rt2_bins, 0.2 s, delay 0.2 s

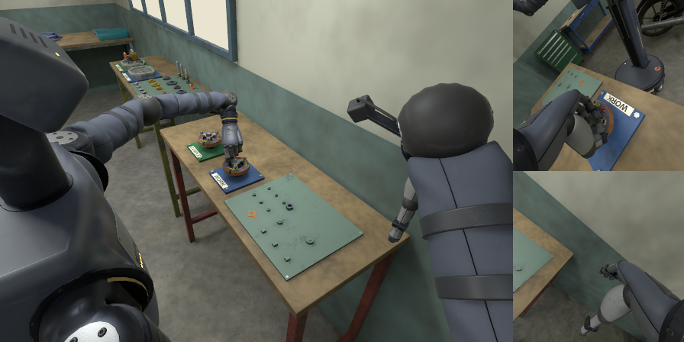R 506 -274 356, 0 0 -100, 100 0 0, 96, tips 15 -12 123, 21 106 124, 4 106 125, -13 107 122, -28 104 102. L 541 417 62, 0 0 -100, 43 90 0, 1, tips 18 -34 107, 18 -56 109, 6 -45 62, -10 -43 56, -22 -42 51. Base. Camera 131 -389 672, 45 67 -60, 83 -56 0

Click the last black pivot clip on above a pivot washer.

0 128 128 128 128 128 128 0 128 128 128 128 128 128 128 128 128 128 128 128 128 128 128 128 128 128 128 128 128 239 128 130 128 128 125 128 128 128 128 128 128 128 128 128 128 128 128 128
